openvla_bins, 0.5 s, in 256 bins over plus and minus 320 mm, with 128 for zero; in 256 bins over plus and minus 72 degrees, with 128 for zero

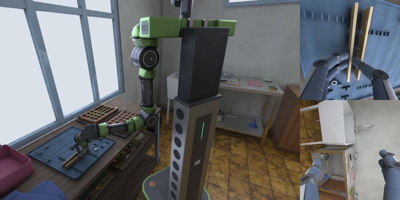R 513 -250 1592, 29 -12 95, 8 -99 -14, 126, tips 0 -75 146, 12 74 147, -12 74 147. L -426 327 946, -25 83 50, -87 -42 27, 7, tips 0 12 145, 12 -12 147, -12 -12 147. Base. Camera 721, -1 -92 -40

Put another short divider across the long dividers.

128 128 128 128 128 128 255 128 128 128 128 128 128 128 128 128 128 130 129 128 128 128 14 128 128 128 128 128 128 128 128 128 128 128 128
